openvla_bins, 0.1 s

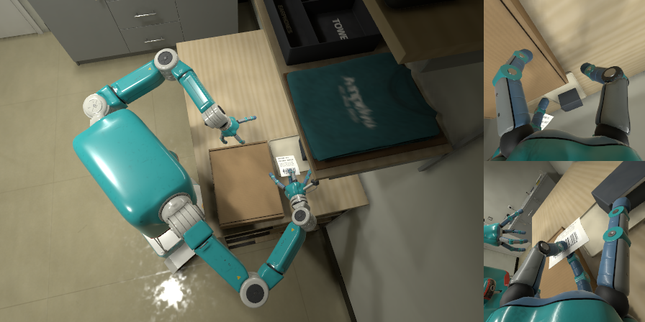R 192 45 1130, -12 -74 66, 4 66 75, 0, tips 0 -3 122, 85 0 118, 0 5 122, -76 0 121. L -20 -120 1212, 37 19 91, -49 -79 37, 75, tips 0 40 123, 65 0 123, 0 -48 123, -98 0 106. Base. Camera 1226, 0 -39 -92

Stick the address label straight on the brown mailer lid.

115 133 127 126 127 127 0 128 128 128 128 128 128 128 128 128 128 128 128 136 132 126 130 134 129 151 128 128 128 128 128 128 128 128 128 128 128 128 128 128 128
